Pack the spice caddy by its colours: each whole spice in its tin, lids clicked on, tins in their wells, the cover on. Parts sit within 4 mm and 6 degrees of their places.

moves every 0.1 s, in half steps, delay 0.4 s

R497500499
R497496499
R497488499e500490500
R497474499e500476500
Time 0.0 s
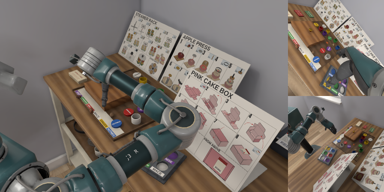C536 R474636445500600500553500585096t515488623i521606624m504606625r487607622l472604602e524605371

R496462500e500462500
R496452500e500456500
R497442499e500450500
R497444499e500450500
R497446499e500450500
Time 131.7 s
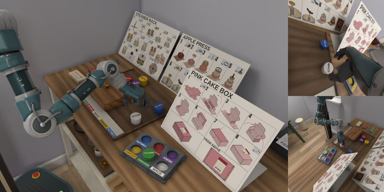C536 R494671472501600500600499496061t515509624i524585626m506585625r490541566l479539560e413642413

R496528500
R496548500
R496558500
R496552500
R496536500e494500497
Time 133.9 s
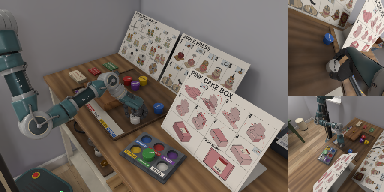C536 R493684472501600500600499496047t515515625i524576626m506577625r490541566l479539560e409644414

R498490500t502522496i499489498m500490498l501500497
R500476500i498488498m500489498r500500497l501500497
R505454488r500500497
R511432467l500500498
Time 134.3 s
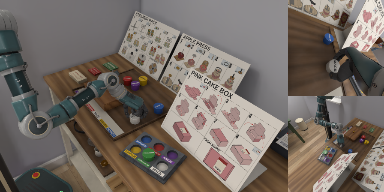C536 R493684472501600500600499496043t515517624i524574625m506575624r490541565l479539559e409644414

R522426440t501522496r499500497l500500498
R530434415
R538456397i499489498r500501497l500501498
R543476390
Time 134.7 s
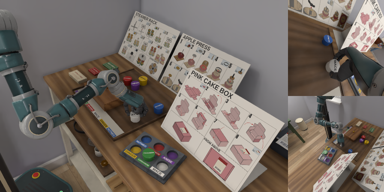C536 R494678471501600500600499496042t515517624i523574625m506574625r491540561l479539555e410642412

R543492386e497466449
R543498384r499501499l500501499e496466453
R543498384
R545498384
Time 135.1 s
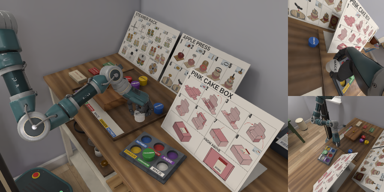C536 R501667453501600500600499496042t515517624i524574625m506574625r490541558l479540553e411636402

R543506388t502522496r500501499l500501499
R542512394
R533518413
R522514440
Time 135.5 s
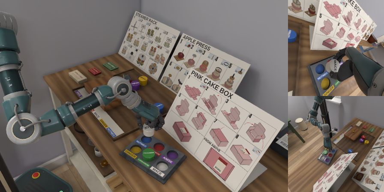C536 R510667430501600500600499496042t514517624i524573625m506574625r490542557l478541552e411630394

R511508469
R503502488
hold
hold
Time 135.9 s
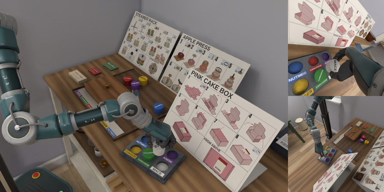C536 R518670410501600500600499496042t515517624i524574625m506574625r490542556l478542551e413626391

hold
R500510502498500500500
R502520504496500502500
R504534504492500501500
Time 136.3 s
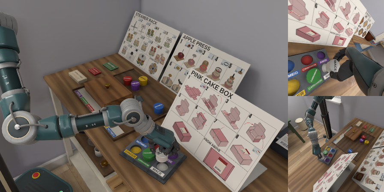C536 R519670407501600500600499496042t515517624i524574625m506574625r490542556l478542551e413625391

R506542505492500501500
R502538502494500499500
R500526502496500500500
R498512502
R498504502t503522495m499489496r500501500
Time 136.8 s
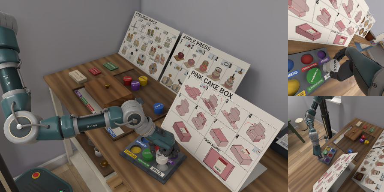C536 R520675407501600496600499496042t515517624i524574625m506574625r490542556l478542551e414627393

hold
hold
hold
R498500500
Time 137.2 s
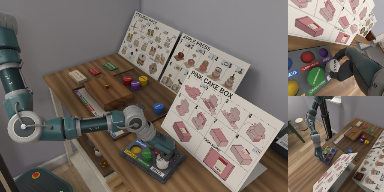C536 R521680407500600494600499496042t515517624i524574625m506574625r490542556l478542551e414628394

R500506500
R498512502
R498516502
R498518502
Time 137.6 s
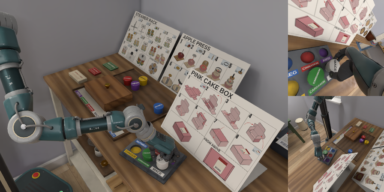C536 R520681407500600494600499496042t516517624i524574625m506574625r490543556l478542551e414628394

R498512500
R500504502t500522495m501490497
hold
hold
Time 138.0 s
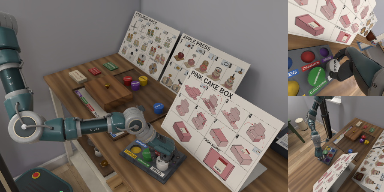C536 R520683407500600494600499496042t516517624i524574625m506574625r490543556l478542551e414629395

Rt501511498i499495499m500495498
Rt501500500i500501500m499500500
Rt501499500m499501500
Rt501499500i500502500m500501500
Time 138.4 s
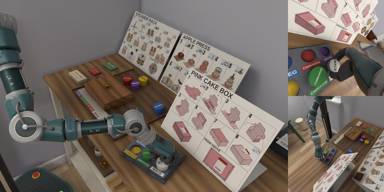C536 R521685407500600494600499496042t515517624i524573625m506574625r490543556l478542551e415629395

Rt501499500i500502500m500502500
Rt500498500i500503500m500503500
Rt500493500i500508500m500508500r500498503l500499503
Rt499494500i500508500r500499503
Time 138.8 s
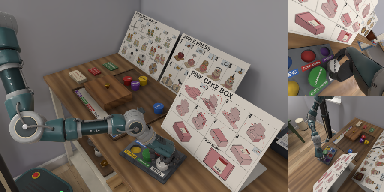C536 R521685407500600494600499496046t515515624i524575625m506576625r490543556l478542551e415629395

Rr500498507l501498506
Rt500499500r500499505l500499503
Rr500500503l500500503
R498498502r500500502l500500502
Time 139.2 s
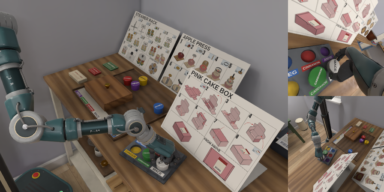C536 R521685407500600494600499496056t516510624i524581625m506582625r490542558l478541552e415629395

R498488502r500500502
R495472506m500501501
R491464529r500499501l501500501
R483470571502500500500r500499501
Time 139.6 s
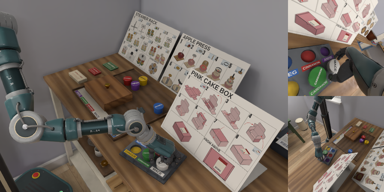C536 R521685407500600494600499496061t515508624i524585625m506584625r490541564l478540557e415629395

R476480606
R472486624l500499501e507522531
R469492630
R469494630502500500500
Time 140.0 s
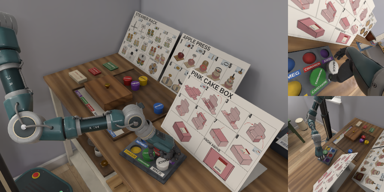C536 R519679413501600495600499496062t515508624i524585625m506585626r490540566l479540559e414629395

R471492630
R471492628
R469492630502498500500
R470492628
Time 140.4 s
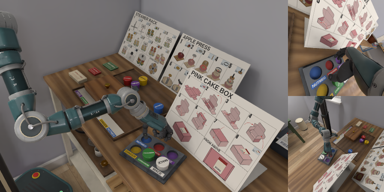C536 R514677435501600495600499496062t515508624i524585625m506585626r490540566l478539560e414633400

R470492628502500500500
R470492628
R469492630504500500500
R472492628e522512583
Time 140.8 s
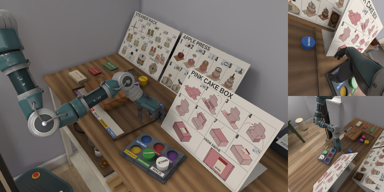C536 R509676461501600496600499496062t515508624i524585625m506585626r490540566l478539560e417639411

R470492628
R470492626
R470492628502500500500
R470492628
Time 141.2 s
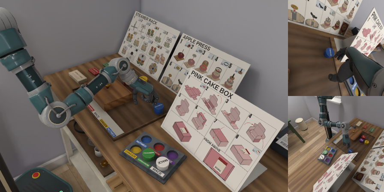C536 R503674487501600498600499496062t515508624i524585625m506585626r490540566l478539560e421644427

R470490626504500498500
R470490620
R474492600
R481494572
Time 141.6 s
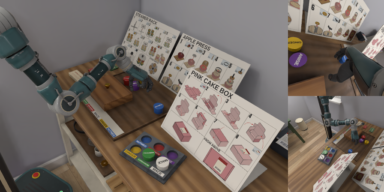C536 R498673513500600498600500496062t515508624i524585625m506585626r490540566l478539560e424645446

R488496539
R495498514
hold
hold
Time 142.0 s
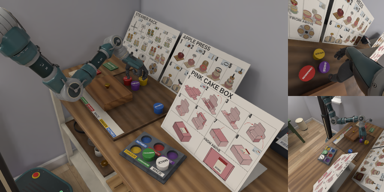C536 R492671537501600499600499496062t515508624i524585625m506585626r490540566l478539560e424643468

hold
hold
R496498500
hold
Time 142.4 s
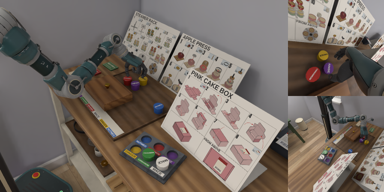C536 R492671539501600500600499496062t515508624i524585625m506585626r490540566l478539560e424642469

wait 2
R496510498
R496526498
R494546497
R494554497
R494550497
R496534498
R498516500
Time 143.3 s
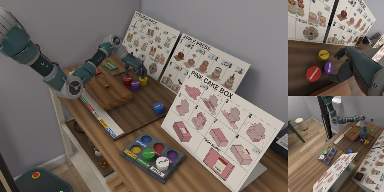C536 R492673539501600500600499496062t515508624i524585625m506585626r490540566l478539560e423643469

hold
hold
hold
hold
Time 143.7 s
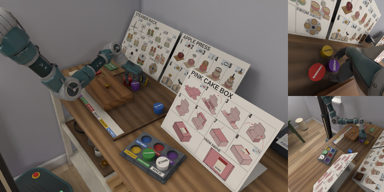C536 R491683539501600500600499496062t515508624i524585625m506585626r490540566l478539560e421644468

Rt500503500i500497500m500497500
Rt500505500i500495500m500495500
Rt500505500i500495500m500495500
Rt500505500i500495500m500494500
Rt499504500i500495500m500494500
Rt499504500i500495500m500494500
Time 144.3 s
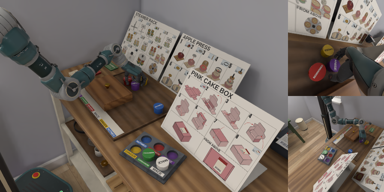C536 R491684539501600500600499496057t515511624i524582625m506583626r490540566l478539560e421644468

Rt500504500i500495500m500494500
Rt500499500i500495500m500499499
Rt501508499i499497499m500496498l500500499
Rt501517498i499495499m500493498r500500497l501500497
